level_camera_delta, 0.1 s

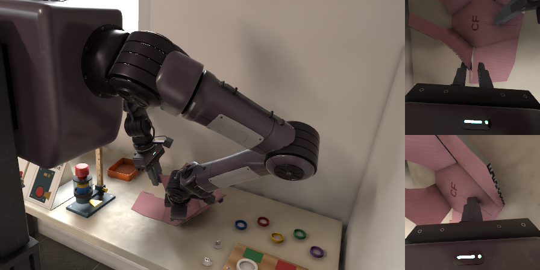R -19 625 859, 1 83 55, 0 55 -83, 0. L -103 558 942, 31 95 10, -37 22 -90, 22. Base. Camera 641, 3 38 93, 100 -9 0

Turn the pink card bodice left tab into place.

R499510500499500500501 L491496511496485502540 B500500500
